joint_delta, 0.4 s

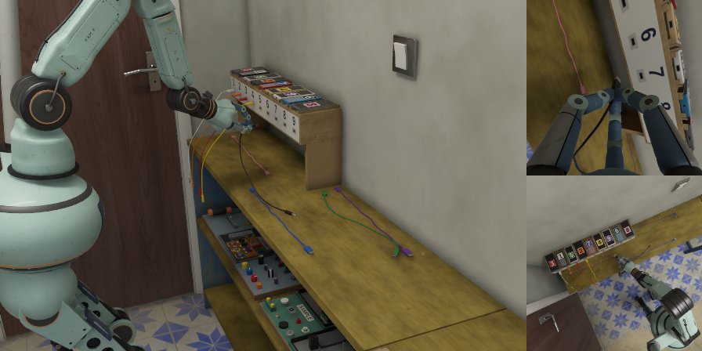R joints -8 31 130 -10 -48 60, 546 113 934, 83 25 -51, 50 -74 45, 0, tips 0 -7 147, 6 3 146, -8 6 147. Torso joints 277. Base. Camera -126 -1476 1460, 38 85 -37, 90 -43 -5

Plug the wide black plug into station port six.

R413378537743542410500t500507497i493496496m508495496 B500500500
